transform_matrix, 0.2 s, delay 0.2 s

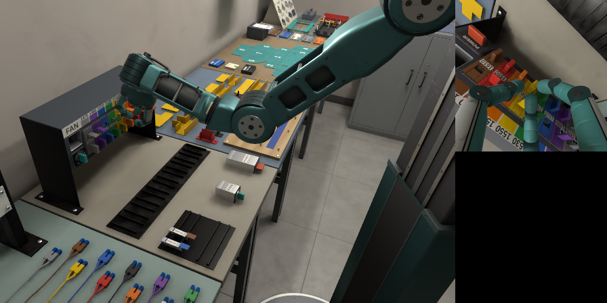R 583 -289 197, 32 -34 -88, 33 92 -23, 15, tips 0 -20 153, 16 9 152, -8 4 148. Base. Camera 395 551 684, -7 -81 -58, -100 4 7
matrix: -0.888 0.329 0.321 0.583 0.217 0.915 -0.339 -0.289 -0.405 -0.231 -0.884 0.197; gripper: 0.015; thumb: 0.000 -0.020 0.153; index: 0.016 0.009 0.152; middle: -0.008 0.004 0.148
base: 0.000 0.000 0.000

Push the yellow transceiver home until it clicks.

matrix: -0.899 0.312 0.307 0.531 0.210 0.923 -0.323 -0.254 -0.384 -0.227 -0.895 0.189; gripper: 0.039; thumb: 0.000 -0.019 0.153; middle: -0.035 0.020 0.157
